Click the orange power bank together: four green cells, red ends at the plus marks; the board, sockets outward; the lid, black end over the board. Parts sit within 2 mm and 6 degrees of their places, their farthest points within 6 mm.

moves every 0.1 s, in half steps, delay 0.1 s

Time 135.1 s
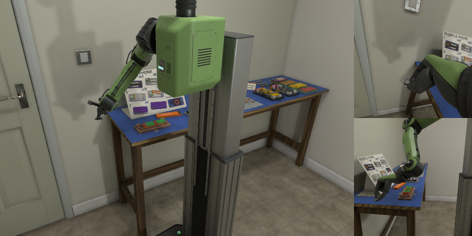C526 R386653569457588520497476597000t517535625i516557626m506544568r490541560e447568565

B574500499
B572500497
B570500497
B568500497
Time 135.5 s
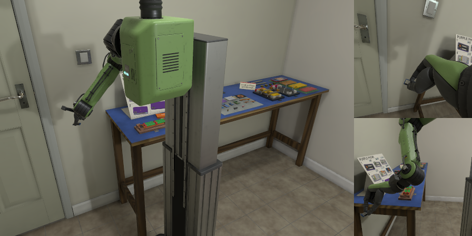C526 R364653553457588520497476597000t517535625i516557626m506544568r490541560e429568552

B565500497
B562500498
B559500498
B557500498
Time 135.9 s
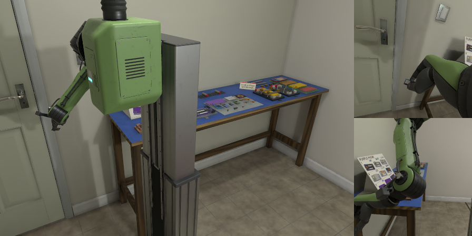C526 R343653539457588520498476597000t517535625i516557626m506544568r490541560e407568537

B554500498
B550500498
B546500498
B543500498
